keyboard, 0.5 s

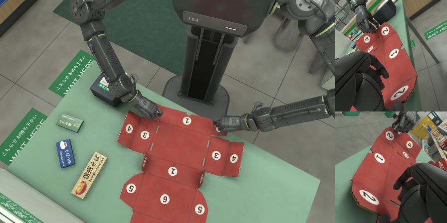R -53 1035 405, 12 99 -6, 88 -13 -45, 28, tips 12 10 91, 13 66 91, 6 37 62, -9 33 56, -18 33 50. L 238 1035 348, -13 99 2, 98 13 -14, 28, tips 14 -11 90, 13 -66 91, 5 -37 63, -9 -34 56, -18 -33 50. Base. Camera 1080, 1 93 37, 100 -1 0

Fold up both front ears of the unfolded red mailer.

R> d40 r8 s14 e10 x7 thumb 1 2 -1 L> a41 r8 w14 x6 thumb 0 -1 0
